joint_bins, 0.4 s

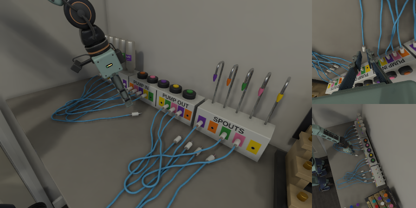R joints -43 22 -48 123 23 22 0, 516 -28 947, 35 -13 -93, 35 94 0, 19. Torso joints 335. Base. Camera 220 -419 1227, 65 56 -52, 68 -74 6

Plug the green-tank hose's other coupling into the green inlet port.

120 134 121 126 129 130 143 33 128 128 128 128
